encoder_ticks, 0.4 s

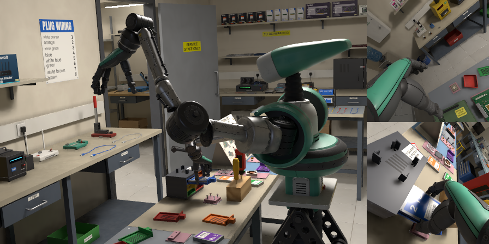R joints 60 43 -69 65 39 -99 114, 524 -425 100, -6 1 -100, -10 -100 -1, 70, tips 15 4 125, 23 89 126, 6 90 125, -10 42 56, -22 41 51. L joints 105 48 -45 78 69 -113 19, 482 330 624, 0 0 -100, -100 1 0, 96, tips 15 12 123, 21 -106 124, 4 -106 125, -13 -107 122, -28 -104 102. Torso joints 405. Base. Camera -269 1522 763, 40 -90 -18, -91 -40 -6
2730,2542,1265,2790,2487,924,3345,70,15,4,125,23,89,126,6,90,125,-10,42,56,-22,41,51,3248,2592,1535,2932,2828,762,2269,96,15,12,123,21,-106,124,4,-106,125,-13,-107,122,-28,-104,102,405,0,0,2048

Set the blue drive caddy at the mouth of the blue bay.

2737,2524,1266,2758,2478,939,3339,56,18,47,117,22,64,123,6,70,122,-11,42,56,-21,40,52,3248,2593,1536,2932,2829,762,2269,96,15,12,123,21,-106,124,4,-106,125,-13,-107,122,-28,-104,102,405,0,0,2048
